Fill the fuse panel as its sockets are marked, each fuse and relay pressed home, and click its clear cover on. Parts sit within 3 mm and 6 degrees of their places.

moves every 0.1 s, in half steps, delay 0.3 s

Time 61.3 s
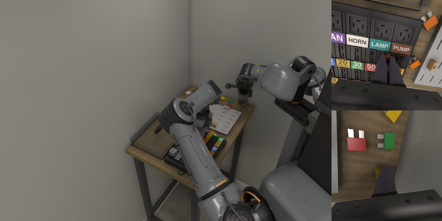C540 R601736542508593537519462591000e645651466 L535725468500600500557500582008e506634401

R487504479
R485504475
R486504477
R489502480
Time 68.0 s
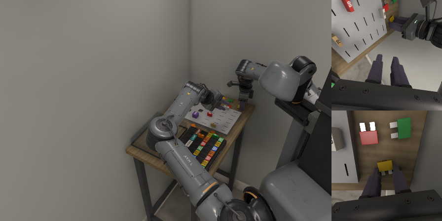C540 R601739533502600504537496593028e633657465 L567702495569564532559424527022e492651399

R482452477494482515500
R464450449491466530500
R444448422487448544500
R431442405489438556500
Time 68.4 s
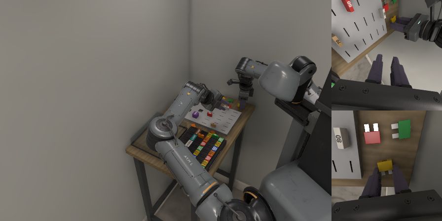C540 R600734532500600502535498594028e634654464 L567702495569565532559424527022e492651399

R425440401494436563500
R433444406499442561500
R444452420502450556500
R464468449502468539500
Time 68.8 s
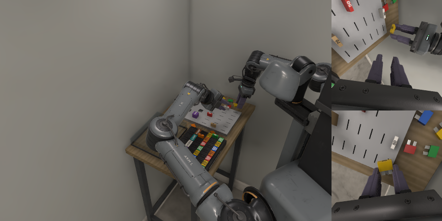C540 R589722517471595491498509600028e656647465 L568702495569564532559424527022e492651399

R482484477503486520500
R492494490 L500500500
R499498496499498503500
R500500500
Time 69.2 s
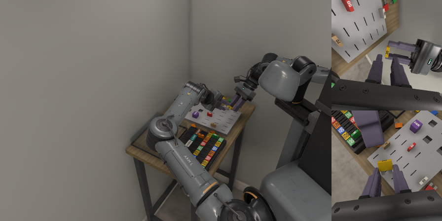C540 R577712500443579477461499592028e672652463 L567703495569564532559424527022e492651399

hold
hold
hold
L505504503499500498500
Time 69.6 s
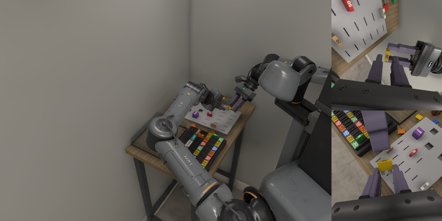C540 R576711499441577475459498591028e674653463 L567703495569564532559424527022e492651399

L513510506497498499500
L522518510497498499500
L527524512
L522522510498500501500
L515514506
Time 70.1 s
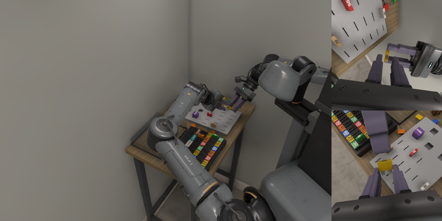C540 R576711499441577475459498591028e674653463 L569704496570564532558423528022e493652400

L506506504
hold
hold
L502500499500500500478
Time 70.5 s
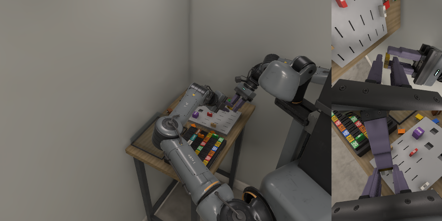C540 R576711499441577475459498591028e674653463 L573708498570565531558424529022e497654403

hold
hold
hold
hold
hold
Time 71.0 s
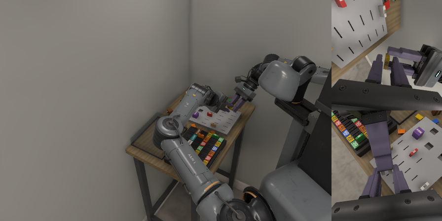C540 R576711499441577475459498591028e674653463 L574708498570565531558424529020e497654403

hold
hold
R500500500500500500511
hold
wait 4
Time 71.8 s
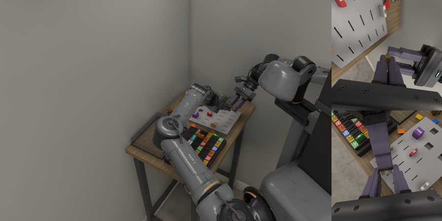C540 R576711499441577475459498591028e674653463 L574708498569565531558424529008e497654403

R503496501 L495496497
R508490504 L490490495
R515478508 L477486489497498503500
R520468508 L462484481490494508500e486468484
R519466506 L446494470479488520500e497448484
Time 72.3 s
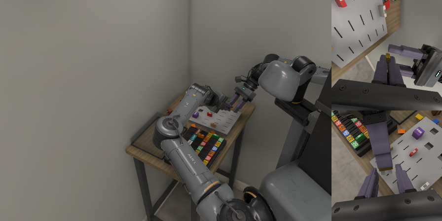C540 R576711499441577475459498591039e674652463 L573708498570565531558424529008e497654403

R510470505 L434514454463480535500e520434491
R505476503 L425530445453470547500
R500482500 L418534439451464556500
R500490500 L418532439456462559500
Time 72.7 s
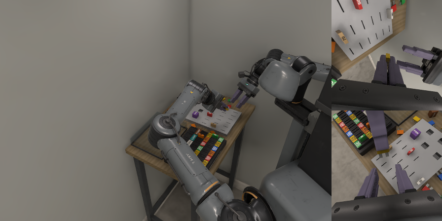C540 R580705501441577476459498591039e675649462 L566705493563572529562431538008e495647400

R500496500 L422530444462462557500
L442530458473470545500
L467532475486484528500
L485532488494492513500
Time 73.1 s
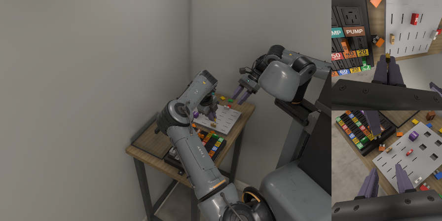C540 R581701501441577475459498591039e675647462 L548712481524596511566475571008e506634401

L494526496
L498516501499500503500
L500508500
L502502499500500500500
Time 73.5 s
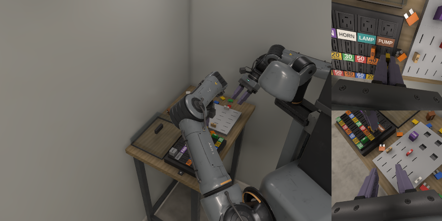C540 R581701501441577475459498591039e675647462 L539719475501600500557499582008e515633404

hold
hold
L501502502
L501504502
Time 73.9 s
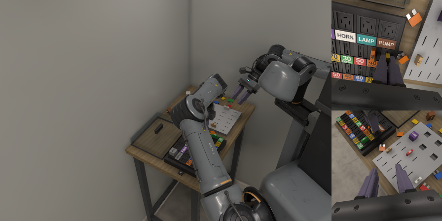C540 R581701501441577475459498591039e675647462 L539721474500600500556500583008e515634405

L500504500
L500506500
L500510500
L500514500
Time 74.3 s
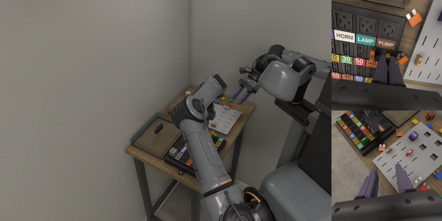C540 R581701501441577475459498591039e675647462 L539722475500600500556500583008e515635405

L500514500
L500512500
hold
hold
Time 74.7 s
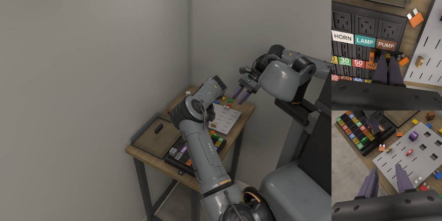C540 R580701501441577475459498591039e675647462 L539724475500600500556500583008e515636406

L500512500
L500516500
L500522500
L502528499
L502526499
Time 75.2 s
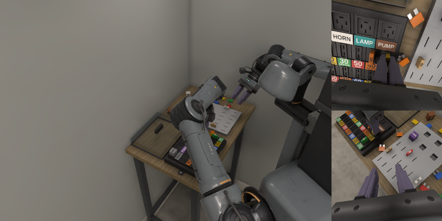C540 R580701501441577475459498591039e675647462 L539724475500600500556500583008e515636406

hold
L502520499
L502512499
L502506499
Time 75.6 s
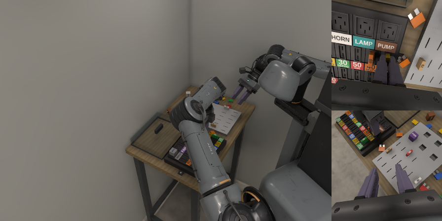C540 R580701501441577475459498591039e675647462 L539726475500600500556500583008e515637406

L502500499
L502498499
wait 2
L502498499500500500511
hold
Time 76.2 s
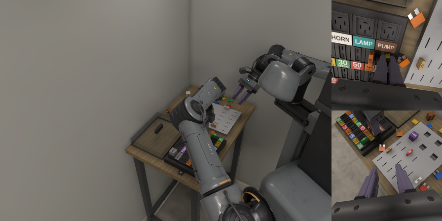C540 R580701501441577475459498591039e675647462 L539726475500600500556500583008e515637406

hold
hold
hold
hold
R497504497502498499511 L498494501
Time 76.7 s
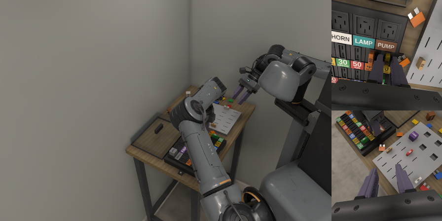C540 R581701501441577475459498591039e675647462 L539725475500600500556500583019e515637406

R489510493505494496500 L500486500
R472526484510484492500 L495472497
R448546471520472489500 L485458494e497468484
R429564458527460485500 L463450485
R420574451530452482500 L436448471
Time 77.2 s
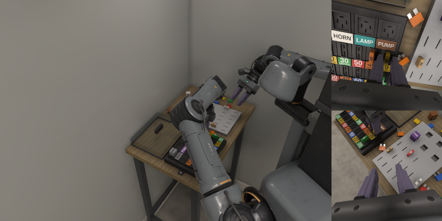C540 R580702500442578475457497590040e674647462 L539724475500600500556500583019e515636406

R418574451528450482500 L415452461
R424570454523452482500 L408458457
R442554465516462484500 L420476461
R466532480509478491500 L439504470
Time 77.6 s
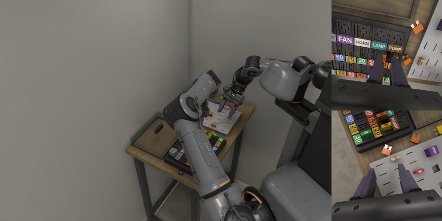C540 R563717491461589477429487569050e656645464 L529712470500600500556500583019e510628400

R489514493505490496500 L465524482
R499504498 L487530494
L497520499
L500508500
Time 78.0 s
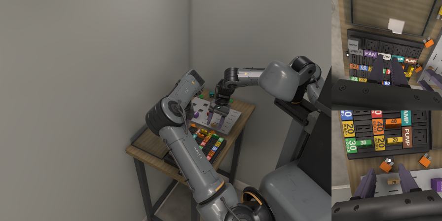C540 R552726484475594478414489549050e635644462 L514708463500600500556500583019e498624391

hold
hold
hold
R497504499
R497510497499498498500
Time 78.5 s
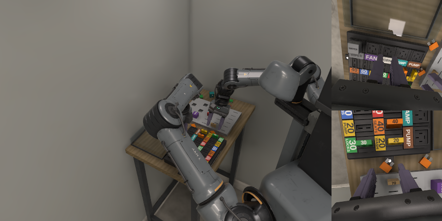C540 R552727484476595479413489548050e634644462 L512713462500600500556500583019e496627391

R494520494
R491528492499498498500
R491532492
R491532492
R494524494
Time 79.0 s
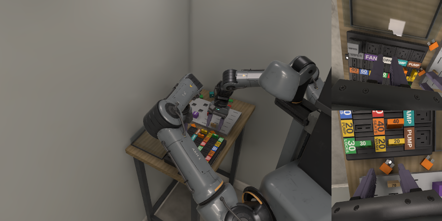C540 R551729483477595478412489547050e633645462 L512713462500600500556500583019e496627391

R497514497
R499506498
hold
hold
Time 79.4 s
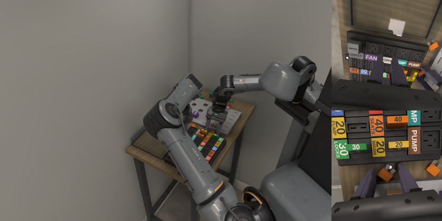C540 R549736482478595478412490547050e630648462 L512713462500600500556500583019e496627391

R500500500502500499465
hold
R500500500500500500500
hold
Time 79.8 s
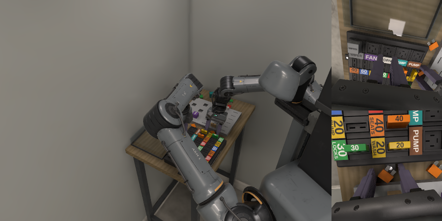C540 R549736482478595478412490547050e630649463 L512713462500600500556500583019e496627391

R501500502
hold
hold
hold
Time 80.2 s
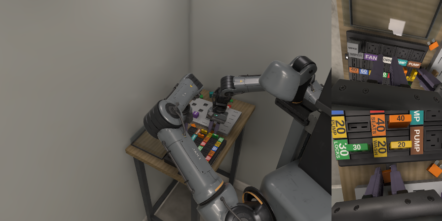C540 R550736482478595479412490547021e631649462 L512713462500600500556500583019e496626391

hold
R500486500
R500468500
R504448505499504498500
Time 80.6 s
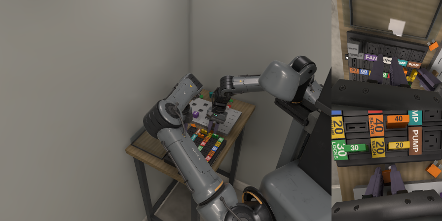C540 R549736482478595479412490547020e630649462 L512713462500600500556500583019e496627391

R509440514501510496500
R523456537506524492500
R539480559510540486500
R546494569511546484500
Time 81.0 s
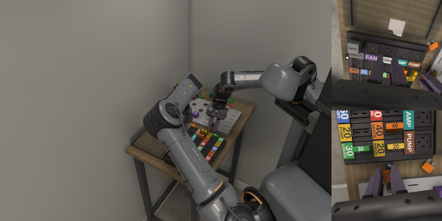C540 R550728483478595479413491549020e631645462 L512713462500600500556500583019e496627391

R541500566512544485500
R527520544509532491500
R513540521505516496500
R504544507
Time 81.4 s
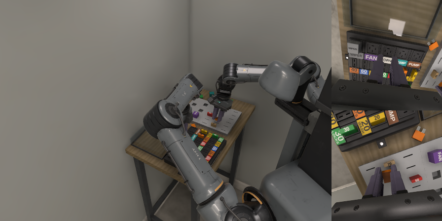C540 R557724493483598490427494569020e632641461 L512713462500600500556500583019e496627391

R501538502
R500522500
R500508500500500500500
R500502500
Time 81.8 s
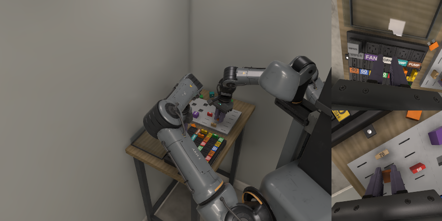C540 R561731500486599496439494579020e632645462 L512713462500600500556500583019e496627391

hold
hold
R500502500500500500511
hold
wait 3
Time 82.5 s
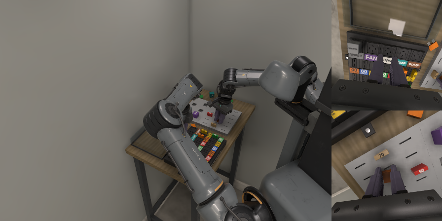C540 R561733500486599497439494579020e632646462 L512713462500600500556500583019e496627391

hold
R500494500
R502486499
R504474499499500498500
R504464501501500496500
R500464500503500491511
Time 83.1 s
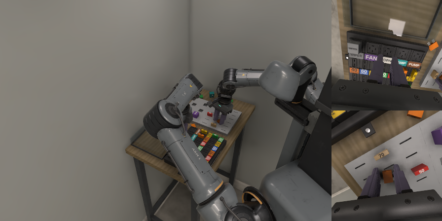C540 R561733500486599497439494579031e632646462 L512713462500600500556500583019e496627391

R495476497503500484500
R493486498503498484500
R495494497504498486500
R497496499503500489500
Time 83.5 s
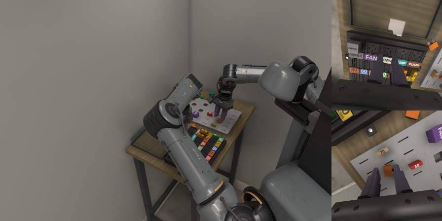C540 R562726500490599498439496579031e630642460 L512713462500600500556500583019e496627391

hold
R500500500
hold
hold
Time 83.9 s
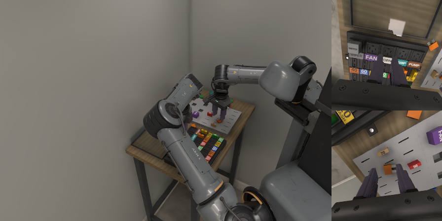C540 R560724499500600500438500578042e620640456 L512713462500600500556500583019e496627391

hold
R500500500500508500500
R501500502500520500500
R500500506500548500500e498506501
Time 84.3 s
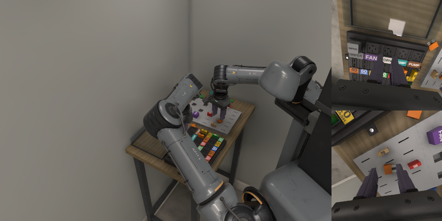C540 R561724499501600500438501578042e620640456 L512713462500600500556500583019e496627391

R501500510500576500500e496504499
R502500512500596500500e496504499
R503500514500606500500e493504498
R503502514500610500500e494508500
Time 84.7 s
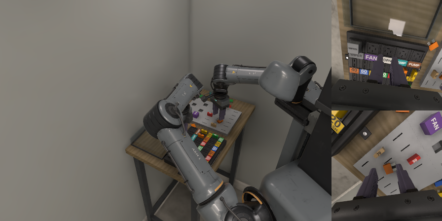C540 R561724500500600499461501592042e620641456 L512713462500600500556500583019e496627391

R501500515502610499500e493504498
R500500513502598499500e496506499
R501498510500580500500e496506499
R502500506500552500500e498506501
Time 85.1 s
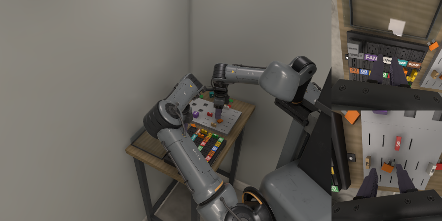C540 R561724503500600499540501592042e618642456 L512713462500600500556500583019e496627391

R501500502500526500500
hold
hold
R500504500
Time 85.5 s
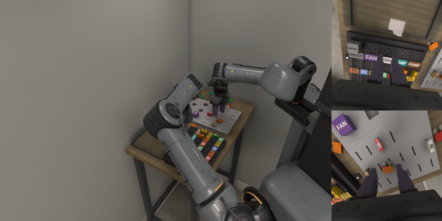C540 R561724505500600500580500560042e617643456 L512713462500600500556500583019e496627391

R500510500
R500522500500498500500
R498530501
R500534500
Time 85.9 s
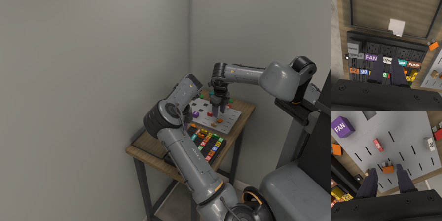C540 R561724505500600500581500559042e617644456 L512713462500600500556500583019e496627391

R500534500
R500524500
R500514500
hold
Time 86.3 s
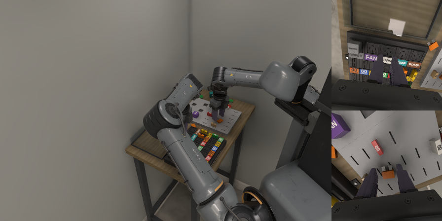C540 R561731505500600499580500559042e617647457 L512713462500600500556500583019e496627391

hold
R500500500500500500482
hold
hold
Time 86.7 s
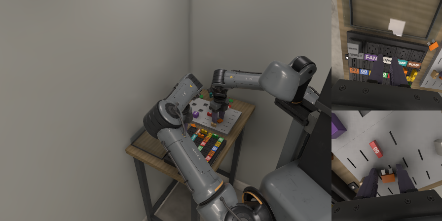C540 R561734505500600499580500559042e617649458 L512713462500600500556500583019e496627391

hold
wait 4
R500490500 L510498505504502494503
R500478500 L526496515513504487500
R499466496497508503500 L556490534528506476500e458512474
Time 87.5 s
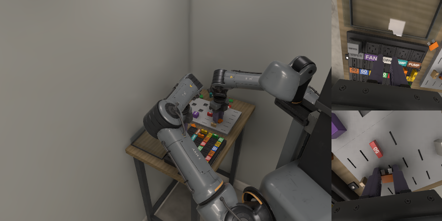C540 R561734505500600499580500559028e617649458 L512713462500600500556500583019e496627391

R497458492492522507500 L589482553542510463500e440528465
R497458484481546513500e522480503 L610474565553512455500e431548464
R494466477470568516500e537484509 L618468568560512453500e436564471
R494468470459580516500e543494515 L611466562557510456500
